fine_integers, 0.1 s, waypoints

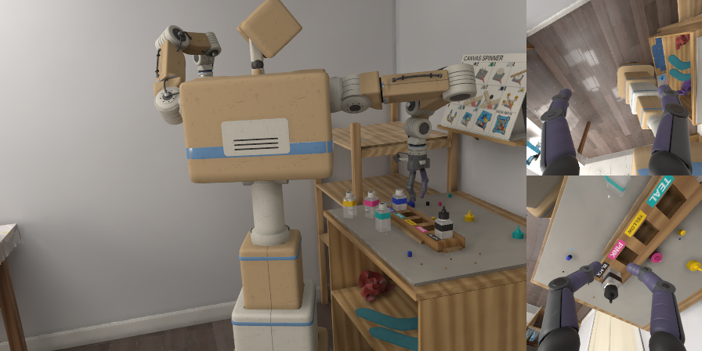R 185 -488 169, 0 0 -100, 79 -61 0, 37, tips 0 -27 146, 0 27 146. L 455 280 450, 0 0 -100, 0 -100 0, 126, tips 0 75 146, 0 -74 147. Base. Camera -1441 -236 679, 96 16 -24, 15 -99 -8
18522,-48765,16892,28171,13858,-6,3703,0,-2690,14569,0,2673,14643,45487,27978,45009,-31397,-3,43,12610,0,7455,14602,0,-7404,14655,0,0,0

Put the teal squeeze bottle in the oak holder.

21426,-44489,18236,24853,19205,-3,3664,0,-2664,14571,0,2654,14639,45486,27987,45061,-31410,-5,23,12610,0,7455,14602,0,-7404,14655,-27,-44,10
